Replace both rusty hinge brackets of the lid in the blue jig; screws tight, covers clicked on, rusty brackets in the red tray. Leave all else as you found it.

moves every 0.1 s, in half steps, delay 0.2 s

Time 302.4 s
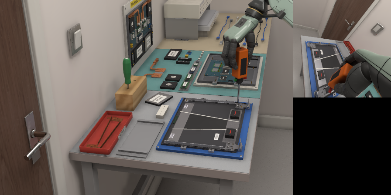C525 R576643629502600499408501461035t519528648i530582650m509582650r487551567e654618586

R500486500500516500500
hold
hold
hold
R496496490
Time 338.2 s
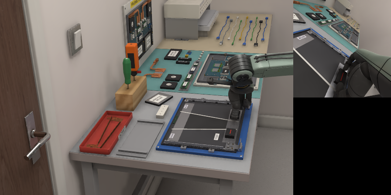C525 R572688612500600500529500596025t522525629i522587630m508553590r487548580e652618585

Rt500511498i502488495m500500497r500500497
Rt501521494i504481491m500500496r500500496
Rt502525492i504478490
Rt502527489i504475489m500500496r500500496
Rm500500496
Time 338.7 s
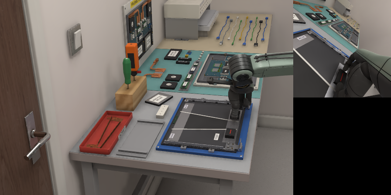C525 R572687612500600500529500596025t522525630i523585630m508553586r487548577e652618585

Rm500500496r500500497
Ri505475488m500500496r500501497
hold
Rm500500496r500501497
hold
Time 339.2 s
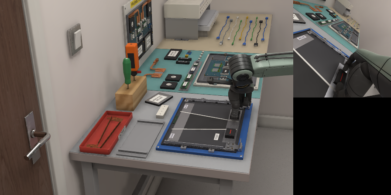C525 R572687612500600500529500596025t522525630i523585631m508553581r487549572e652618585

R500500500m500501497r500501497
R500494500
R500486502
R504480510r500502499
R507480521
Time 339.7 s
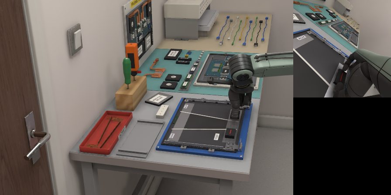C525 R572686612500600500529500596025t522525630i524585631m508554576r487550568e653618585

R514488536
R520496549
R523500555500498500500
R523500555
R518500548
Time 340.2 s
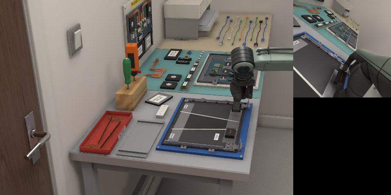C525 R575683621500600500528500596025t522525630i524585631m508554576r487552567e657618585

R514502536
R510508523
R506512509t503527489m500500499
hold
R500502500
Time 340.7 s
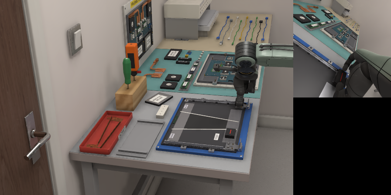C525 R579684631500600499528501596025t522525630i524585631m508554576r487552567e659618584

hold
hold
R500500502498502502500
R500502502497506505500
R500506500
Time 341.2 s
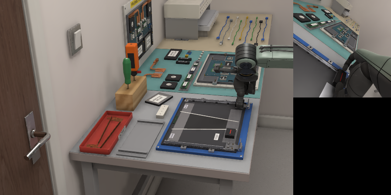C525 R579685631499600499528501596025t523525630i524585631m508554575r487552567e659618584

R500510500
R500512500
R500514500
R498516500
R498522498
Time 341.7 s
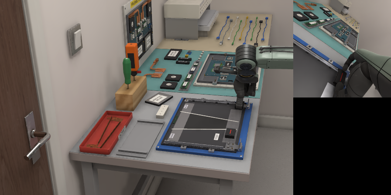C525 R579687631498600499530502595025t523525630i524585631m508554575r487552567e659618584

R498528498
R498530498
R498530500
R498530500t502526491
hold
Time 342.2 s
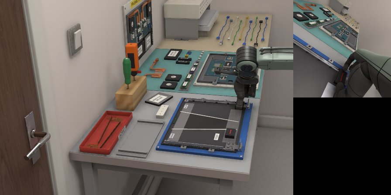C525 R579688631497600499530502595026t522525629i524585629m508554575r487552567e659618584

hold
R498522500
R498516500
R498510500
R498502500
R498496498
R498492498
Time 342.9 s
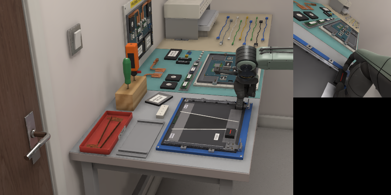C525 R579687631497600499531502595025t522525629i524585630m508554575r487552567e659618584

hold
hold
Rt501521492i502480491
Rt500507498i500493498
Rt500499500i501500500
R500494498i501501500
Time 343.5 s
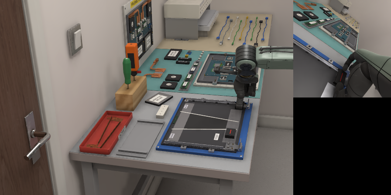C525 R579687631498600499530502595025t522525631i523585631m508554575r487552567e659618584

Rt500498500
Rt500498500i500502500
Rt499496501i498505500m500499506r500498505
Rt497495504i497507503m500499507r500496508
Rt499497502m500501509r500497508
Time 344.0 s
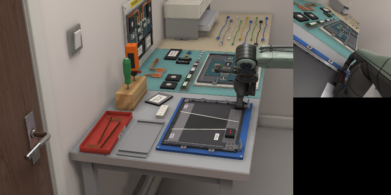C525 R579686631498600499530502595027t522523631i524586631m508554576r487552567e659618584

Rm500500507r500499506
Rm500500506r500500505
Rm500499504
hold
hold
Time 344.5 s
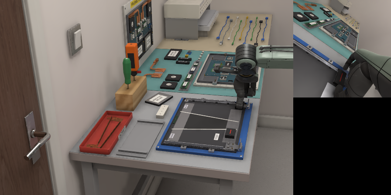C525 R579686631498600498530502595034t521520633i521593634m508553588r487549578e659618584

R500490500m500500501
R500480498
R496476485
R488476465
R480484440
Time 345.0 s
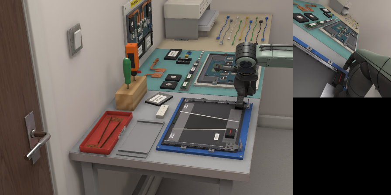C525 R579683631498600498530502595033t521520633i521593634m508552589r487549579e659618584

R473496421502498500500
R469502408
R468504402500498500500
R468502400
R468502400498498500500
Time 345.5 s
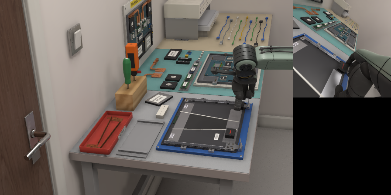C525 R573681611497600501529500596033t521520633i521593634m508552590r487549579e654618585

R466502402498498500500
R469502408498498500500
R474502423498498500500
R480504440
R488510463
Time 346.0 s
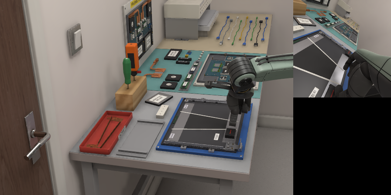C525 R564681585497600502528499596033t521520633i521593634m508552590r487549579e642617580

R496514485
R497510496
hold
hold
hold
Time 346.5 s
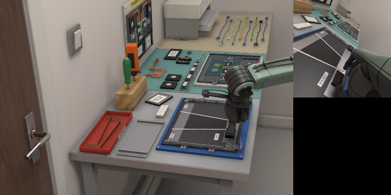C525 R562684578497600501527500596033t521520633i521593634m508552590r487549579e639616579

R500508498
R500516498
R498516498
R500514500
R500508500
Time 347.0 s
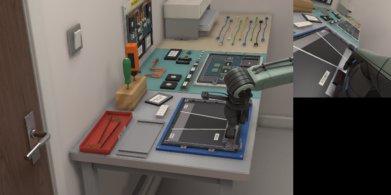C525 R562686578497600501527500596033t521520633i521593634m508552590r487549579e638616578

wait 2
Rt501502497i501498497
Rt501505496i501495496
Rt501505496i501495497
Ri501496499
Rt500502499i500496500
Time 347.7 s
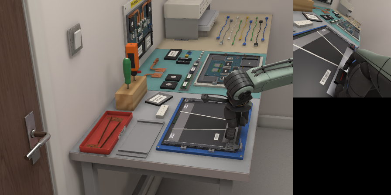C525 R562687578497600501527500596028t522523630i522589631m508552590r487549579e638616578

Ri500495500
Rt500502500i500495500
Rt501509498i501492497m500500498r500500499
R500502500t502519494i503483492m500500496r500500496
Rt503526490i505476488
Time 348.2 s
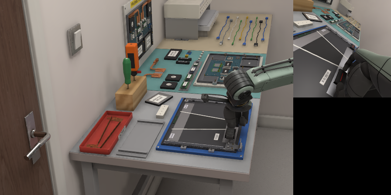C525 R562687578497600501527500596025t522525629i522585631m508552589r487549579e638616578

Rm500500496r500500496
Rt502527490i504475488m500500496r500500497
Rt502527490m500500496r500500497
Rm500500496r500501497
hold
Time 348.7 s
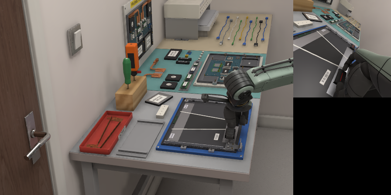C525 R562687578497600501527500596024t522525629i522585631m508553583r487549573e638616578

Rm500500496r500501497
hold
R500500500m500501497r500501497
R500492500
R499482496
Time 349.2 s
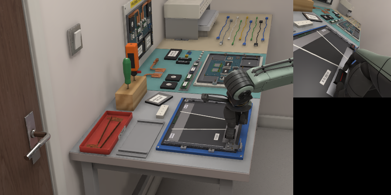C525 R562687578497600500527501596024t522525629i522585631m508553577r487550569e638616578

R497478480m500501499r500501499
R494482462
R491492443
R489498433
R488500435500500500500
